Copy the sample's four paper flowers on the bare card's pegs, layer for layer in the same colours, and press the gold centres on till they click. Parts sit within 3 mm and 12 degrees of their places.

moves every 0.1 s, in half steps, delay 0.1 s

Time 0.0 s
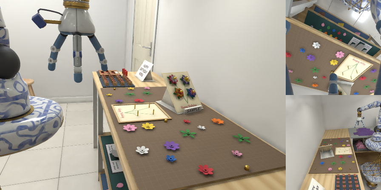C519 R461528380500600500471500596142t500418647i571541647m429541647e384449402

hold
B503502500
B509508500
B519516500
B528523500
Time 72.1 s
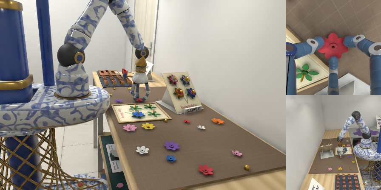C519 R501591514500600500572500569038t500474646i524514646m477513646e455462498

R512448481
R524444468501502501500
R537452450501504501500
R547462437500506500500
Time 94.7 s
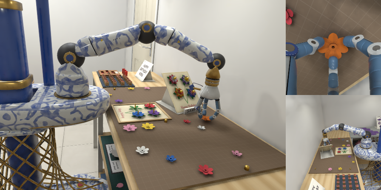C519 R581588464500600500593500537038t500474646i524513647m476513647e503500475

R449436508500494500500
R424444512500492500500e440412529
R406456514499490501500
R397468517499488501500
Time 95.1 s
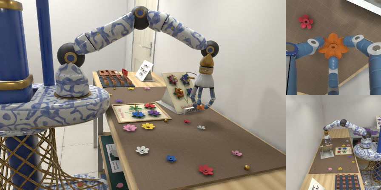C519 R568576465501600500591499541038t500474646i524513647m476513647e491482480

R393478519500486503500
R392488523500484503500
R394496527500484503500
R395502529500484503500
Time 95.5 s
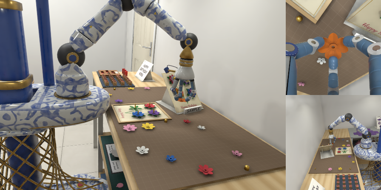C519 R546572470501600500586499551038t500474646i524513647m476513647e474466481

R395504529500484503500
R394506530499486501500
R397508530499488501500
R402508530500490503500
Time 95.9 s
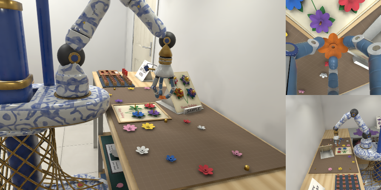C519 R523573476501600500580499560038t500474646i524513647m476513647e458457479

R412508525500492503500
R426506522500494503500
R441504517500496503500
R459504512500496503500
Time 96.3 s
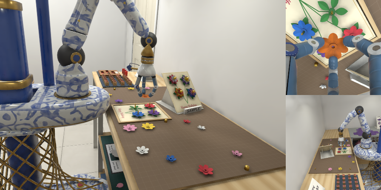C519 R505575481501600500577499564038t500474646i524513647m476513647e448453475

R475502507500498500500
R489500503
R496500502
hold
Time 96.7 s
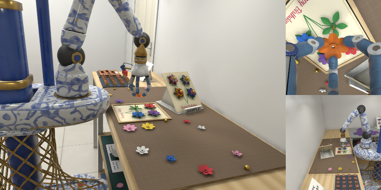C519 R501575482501600500576500565038t500474646i524513647m476513647e446452474

hold
R496504502
R492510503
R487520505
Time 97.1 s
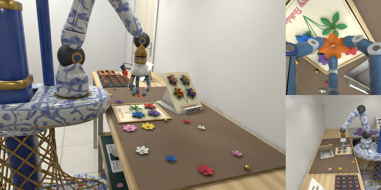C519 R500576482500600500576500565038t500474646i524513647m476513647e446452474

R485528505
R487534505
R493534502e522512526
R497530500
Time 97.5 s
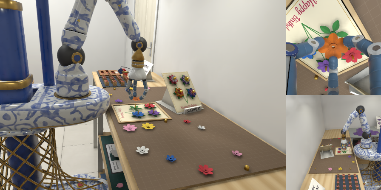C519 R498581483500600500576500565038t500474646i524513647m476513647e449453477

R500526500
R500524500
R500524500
R500520500
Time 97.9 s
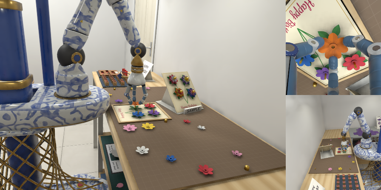C519 R497588483500600500576500565038t500474647i524514647m476513647e455456482

R500516500
Rt500501499i497498498m502499498
R500502500t500494500i504502500m496503500
Rt500489500i508505500m492505500
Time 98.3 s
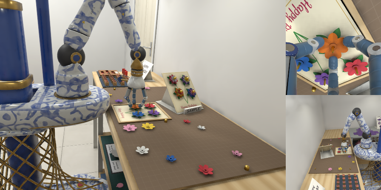C519 R497591484500600500576500565038t500474646i524513647m476513647e457457483

Ri509506500m491505500
Rt500494500i506504500m494503500
hold
hold
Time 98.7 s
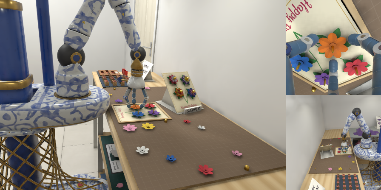C519 R497591484500600500576500565057t500463647i532518647m468518646e457457483

hold
hold
R500490500
R500480500t500503500i497498500m502499500
R502468507t500505500i496497500m504498500
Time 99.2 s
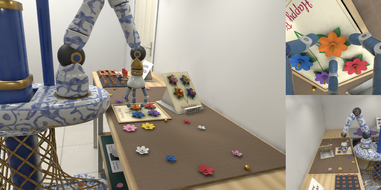C519 R497589483500600500576500565058t500463647i532519647m468518646e455456482

R505458518t500505500i496497500
R509458543500502500500t500501500i499499500m501500500
R511466567500504500500t500504499i494497498m505497499
R515478587500506500500t500501500i499500500m501499500
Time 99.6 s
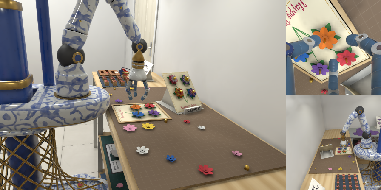C519 R499581492501600500577500564049t500468646i528516646m471516646e449454482

R518488598500508500500t500502500i497499500m503499500
R519496604500508500500t500500501i501501501m500500501
R519500604501508501500
R519504604501510501500e508530562
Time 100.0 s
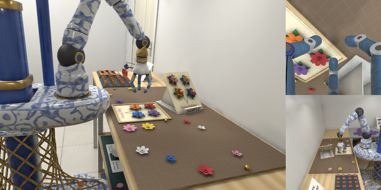C519 R502579514500600499581501559046t500469647i527516647m473516647e450458492

R519506604501512499500
R519506604501512499500
R519506601503512500500
R520508602503510500500
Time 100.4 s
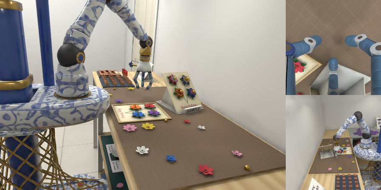C519 R506580537500600499586501552046t500469647i527516647m473516647e452466506

R520508602501510499500
R520506602501510499500
R520506602501508499500
R518506595501506499500
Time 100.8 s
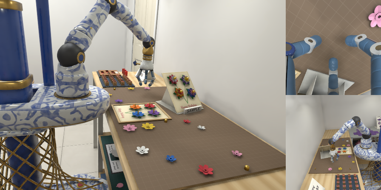C519 R510582559500600499589501546046t500469647i527516647m473515647e455477517

R518506587503506500500
R513504572503504500500
R511504556
R507502539501502499500
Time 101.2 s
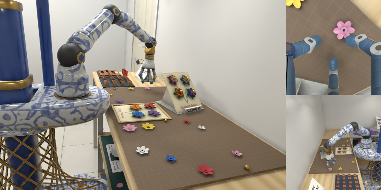C519 R512583575500600499590501543046t500469647i527516647m473515647e458487525

R507502525
hold
hold
hold
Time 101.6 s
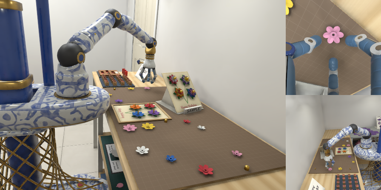C519 R513583578500600499591500542046t500469647i527516647m473515647e459490526

hold
R499504501e495504506
R499512501
R497522503500496500500
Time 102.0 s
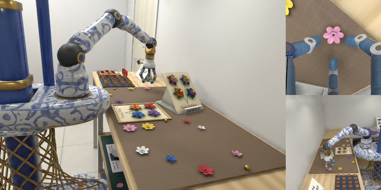C519 R513585578500600500591500542046t500469647i527516647m473515647e458491527

R499530501
R499534501500496500500
R499534501500496500500
R500524500
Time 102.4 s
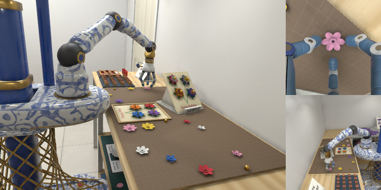C519 R513591579500600500589500545046t500469647i527516647m473515647e459493528

R500516500
R500508500
hold
hold
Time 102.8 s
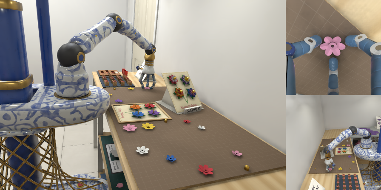C519 R513594579500600500589500545046t500469647i527516647m473515647e460495529

Rt500504500i497498500m503498500
Rt500509500i493496500m508496500
Rt500513500i489494500m511494500
Rt500513500i489494500m511494500
Rt500506500i494496500m505497500
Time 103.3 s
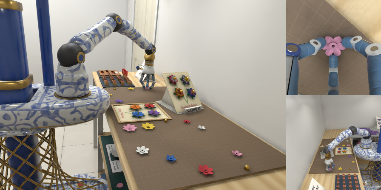C519 R513594579500600500589500545024t500482647i518511647m482511647e460495529

Rt500504499i495496499m506496499
Rt500504498i497498498m504498498
Rt500506497i494496496m507496496
hold
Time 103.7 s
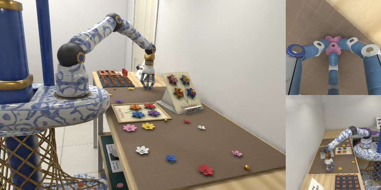C519 R513594579500600500589500545020t500484647i516510647m484510647e460495529

Ri494496497
Rm506496497
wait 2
R500492500
R500482497
R500466494
